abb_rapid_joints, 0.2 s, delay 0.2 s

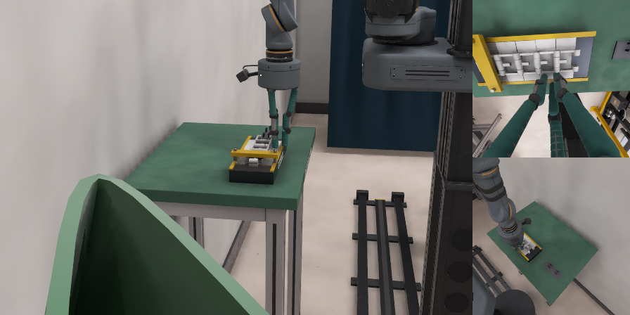R joints -74 83 41 139 78 0 54, 351 109 49, 0 0 -100, 64 -77 0, 16. Torso joints 906. Camera 174 1561 490, 18 -93 -31, -98 -19 -1
MoveAbsJ [-73.8,83.2,41.0,138.9,77.6,-0.3,53.6], vmax, fine, tool0;
g_MoveTo 16.1;
Set_torso [906.2];

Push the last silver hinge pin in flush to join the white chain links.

MoveAbsJ [-73.0,82.3,41.1,138.7,77.6,-0.1,53.6], vmax, fine, tool0;
